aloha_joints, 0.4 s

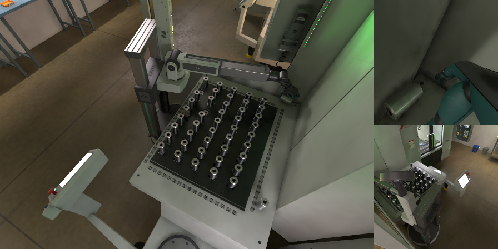R joints 3 91 313 6 -51 9, 967 -3 107, 7 19 -98, 98 -18 3, 92, tips 15 -6 122, 24 100 120, 6 101 123, -8 32 78, -18 32 70. Torso joints 623. Base. Camera 407 -1179 1216, -12 55 -83, 98 22 0
[0.047, 1.588, 0.313, 0.102, -0.889, 0.160, 0.98, 0.015, -0.006, 0.122, 0.024, 0.100, 0.120, 0.006, 0.101, 0.123, -0.008, 0.032, 0.078, -0.018, 0.032, 0.070, 0.623, 0.000, 0.000, 0.000]

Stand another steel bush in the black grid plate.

[0.058, 1.543, 0.300, 0.180, -0.778, 0.365, 1.00, 0.015, -0.009, 0.122, 0.024, 0.103, 0.119, 0.006, 0.104, 0.123, -0.008, 0.031, 0.077, -0.018, 0.033, 0.070, 0.623, 0.000, 0.000, 0.000]
